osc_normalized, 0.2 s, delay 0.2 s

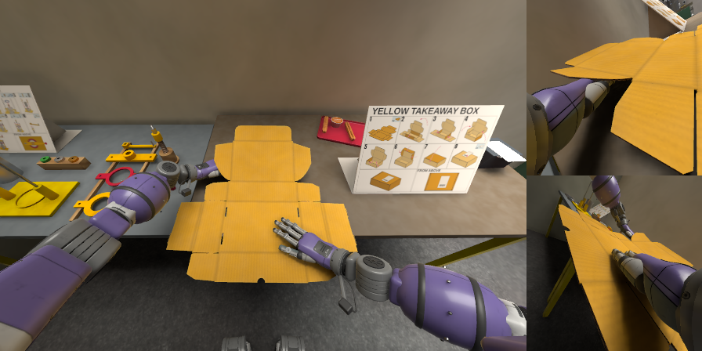R 336 -111 731, 24 26 -93, 62 70 36, 33, tips 56 103 76, 26 145 94, 4 157 97, -18 148 93. L 614 151 756, 16 -36 -92, -65 66 -38, 30, tips 55 -104 75, 27 -143 97, 4 -153 102, -17 -145 97. Base. Head -1 50. Camera 159 -1 1320, 65 -1 -76, -1 -100 0

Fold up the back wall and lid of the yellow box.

[0.000, 0.002, 0.001, 0.000, 0.000, 0.000, 0.63, 0.000, 0.000, 0.000, 0.000, 0.000, 0.000, 0.000, 0.000, 0.000, 0.002, -0.009, 0.006, 0.000, 0.000, 0.000, 0.000, 0.000, 0.000, 0.39, 0.000, 0.000, 0.000, 0.000, 0.000, 0.000, 0.000, 0.000, 0.000, 0.000, 0.000, 0.000, 0.000, 0.000, 0.000, 0.000, 0.000]
